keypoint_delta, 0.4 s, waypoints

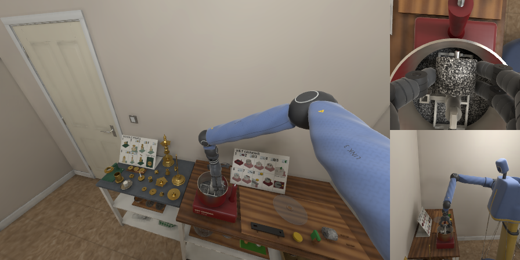R 159 723 566, 26 96 -8, -24 -1 -97, 50, tips 0 -36 176, 15 36 178, -15 37 178. Base. Camera 1759, 0 50 87, 100 0 0

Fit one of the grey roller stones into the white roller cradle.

R501544499494499487504499515t500532488i500475492m500472492 B500500499
